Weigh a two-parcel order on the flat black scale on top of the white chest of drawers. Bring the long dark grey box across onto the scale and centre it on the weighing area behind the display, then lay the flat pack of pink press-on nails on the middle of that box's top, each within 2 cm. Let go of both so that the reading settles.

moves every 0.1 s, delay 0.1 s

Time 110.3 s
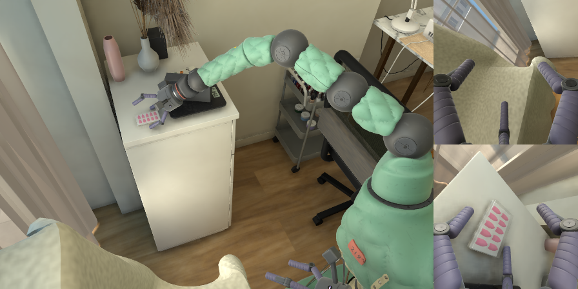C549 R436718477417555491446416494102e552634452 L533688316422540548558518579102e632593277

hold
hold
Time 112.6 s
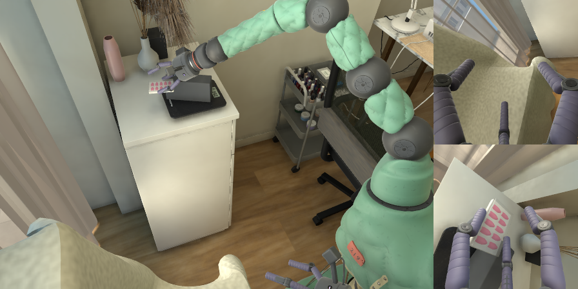C549 R452686485417555508446416506069e570605448 L533688316422540548558518579102e633593278

R538497532500513500500
R544497536500515500500
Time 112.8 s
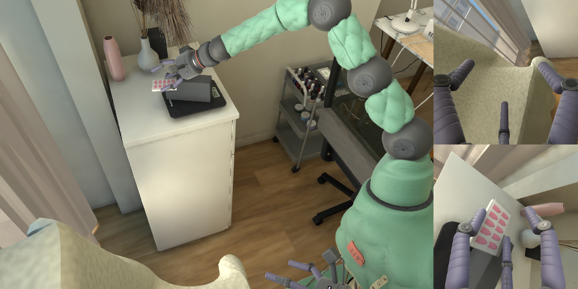C549 R455686488417555511446416508069e572604449 L533688316422540548558518579102e633593278

R545499538500515500500
R539502532500512500500
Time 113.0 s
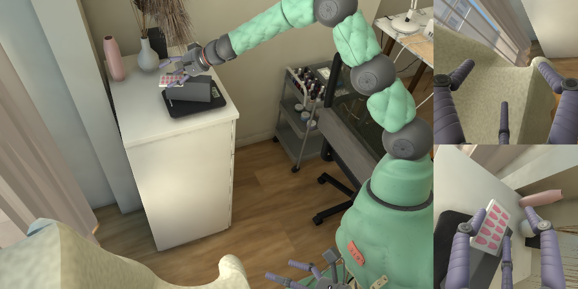C549 R462686494418554518447416512069e575602449 L533688316422540548558518579102e633593278

R530505525501508500500
R520508516
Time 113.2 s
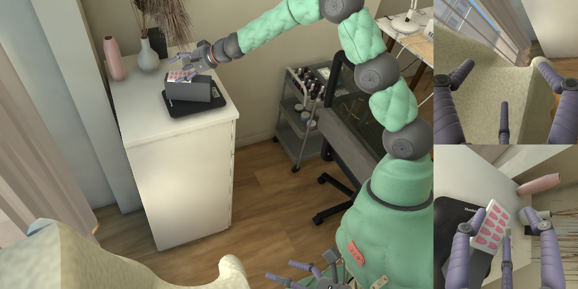C549 R467686498419554523448416515069e578600450 L533688316422540548558518579102e633593278

R512510509
R506508504500501500500
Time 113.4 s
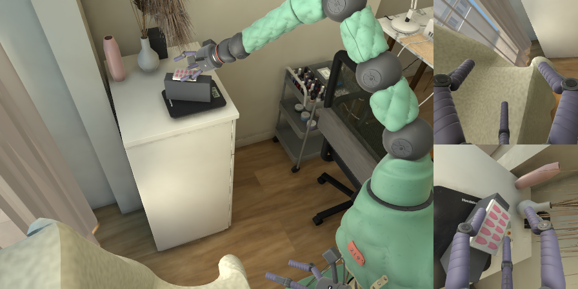C549 R472688503420554526448416517069e579600450 L533688316422540548558518580102e633593278

hold
hold
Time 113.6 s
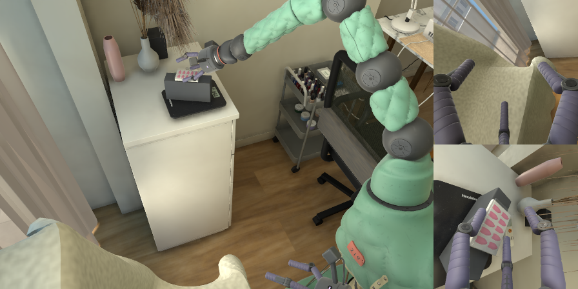C549 R473689504420554527448416517069e579600451 L533688316422540548558518579102e633593278

R501498499
hold
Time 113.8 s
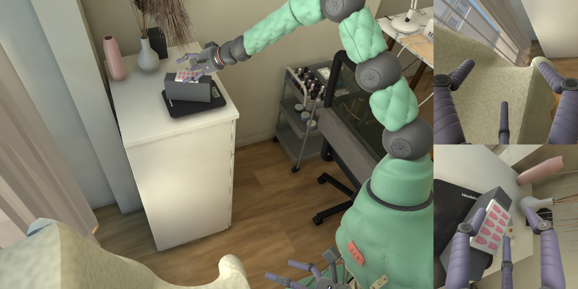C549 R473690504421554527449416518069e579601451 L533688316422540548558518579102e633593278

R501498499
hold
hold
R502498499500500500523
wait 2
